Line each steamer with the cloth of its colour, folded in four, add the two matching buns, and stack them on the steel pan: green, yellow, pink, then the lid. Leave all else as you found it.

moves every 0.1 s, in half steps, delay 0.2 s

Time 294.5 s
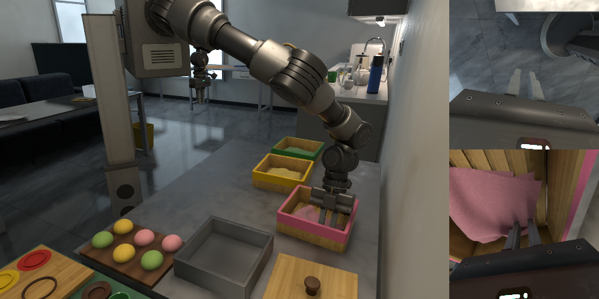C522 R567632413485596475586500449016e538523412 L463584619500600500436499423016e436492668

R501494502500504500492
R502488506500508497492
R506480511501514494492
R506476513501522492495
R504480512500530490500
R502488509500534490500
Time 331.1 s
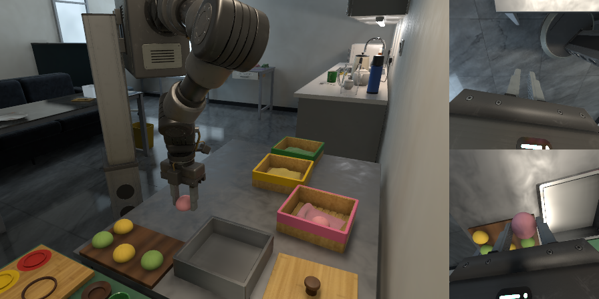C522 R475609416500600500589500455047e502497371 L463584619500600500436499423016e436492668

R610496521498502501500
R610498521498504501500
R609500520
R606500519500502500500
R604500523500502500500
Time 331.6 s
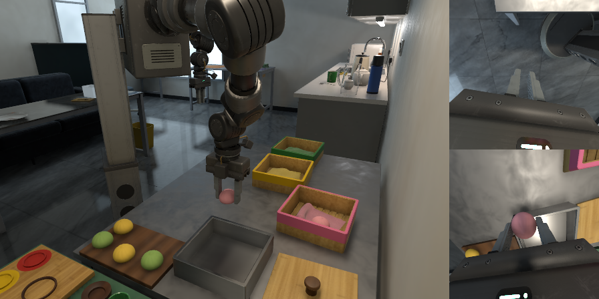C522 R505608422500600500588500452047e508495374 L463584619500600500436499423016e436492668

R607500524
R610502524498502501500
R609504523
R609504523500502500500e543532537
R606504522
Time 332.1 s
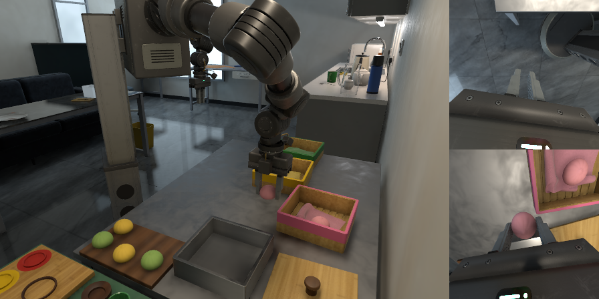C522 R534608428499600500587501451047e516504380 L463584619500600500436499423016e436492668

R602504520499502498500
R597506521499502498500
R592512521499502498500
R588524519499502498500
R574550515499502498500
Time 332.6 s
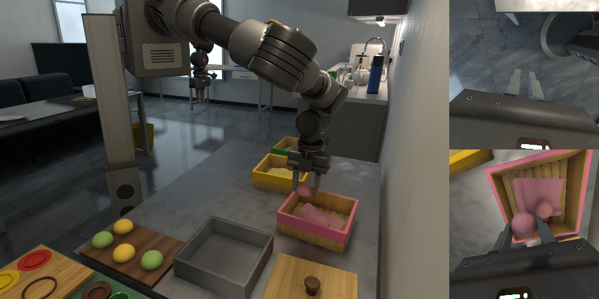C522 R563610435499600500586501449047e527512392 L463584619500600500436499423016e436492668

R553572511
R528578506
R511568501
R502546499
R499530498
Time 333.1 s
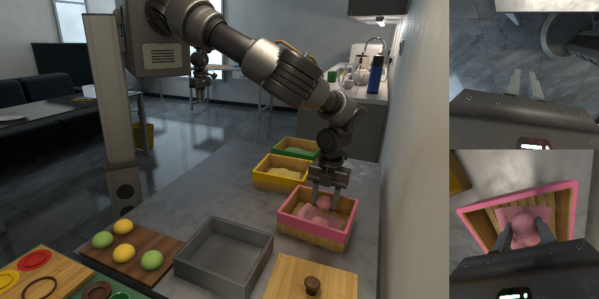C522 R573627437499600500586501448047e533524405 L463584619499600500436499423016e436492668

R499516498
hold
hold
hold
hold
R499502498
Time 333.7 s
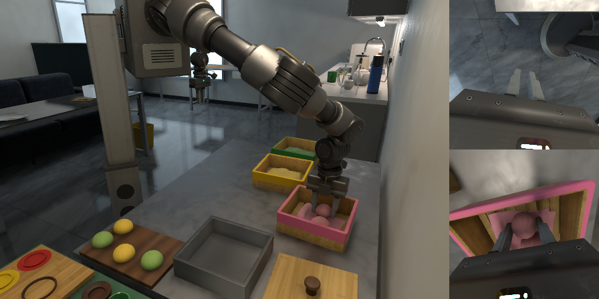C522 R573630437500600500586500449047e533526406 L463584619499600500436499423016e436492668

R499504498
R500504500
hold
hold
R498500501
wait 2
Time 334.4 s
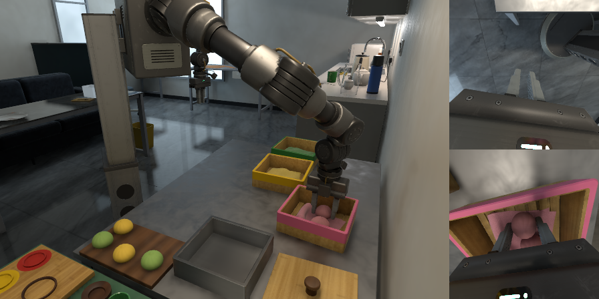C522 R573631437500600500586500449047e533527407 L463584619499600500436499423016e436492668

hold
R500500500500502500519
hold
R500500500500500500500
hold
hold
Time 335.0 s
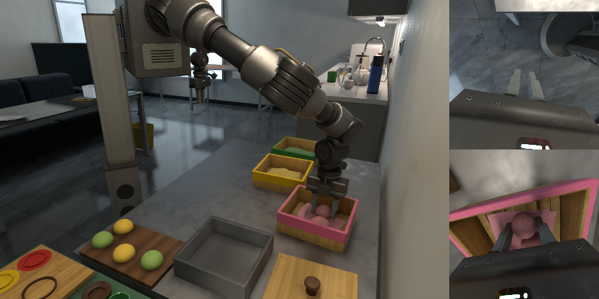C522 R573631437500600500585500448059e533527407 L463584619499600500436499423016e436492668

hold
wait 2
R500488500
R499476498
R497456497
R490440498e499460470
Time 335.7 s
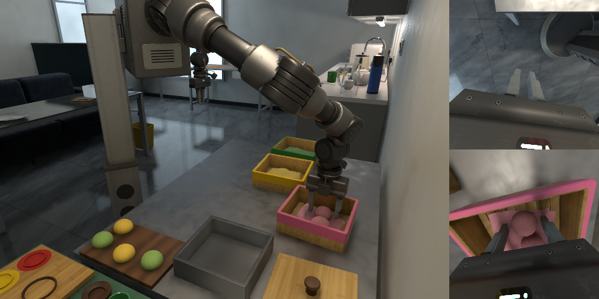C522 R573629437500600500586500448066e533525406 L463584619499600500436499423016e436492668

R470424491
R446422485
R427442477501498502500
R415468474
R408484472501498502500
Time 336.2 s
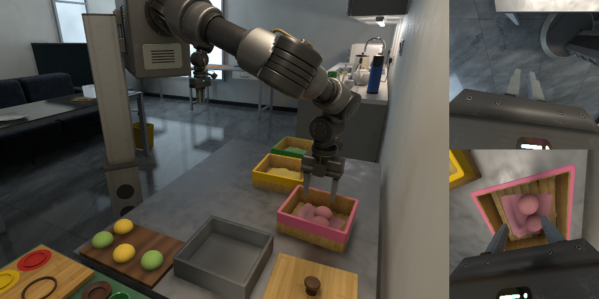C522 R563611434500600500586500449066e528513393 L463584619499600500436499423016e436492668

R405490472
R401494470500498500500
R398494470500498500500
R394494468501498502500
R394496468501498502500
